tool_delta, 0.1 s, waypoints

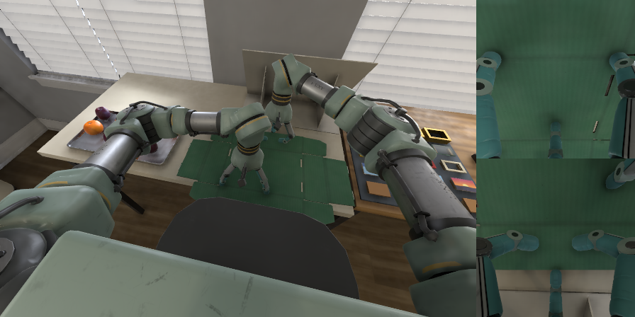R 131 492 453, -3 99 -15, -76 8 65, 56, tips 0 -32 132, 27 16 133, -38 22 137. L 27 510 301, 0 100 0, -95 0 -32, 142, tips 0 83 146, 73 -41 146, -72 -41 146. Base. Head 12 54. Camera 524, 0 81 59, 100 0 0

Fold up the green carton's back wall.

R513496487501502500483t500499500i500499500m528482486 L497500518500501500493t500482505i485502505m509503503 B500500500 E496499
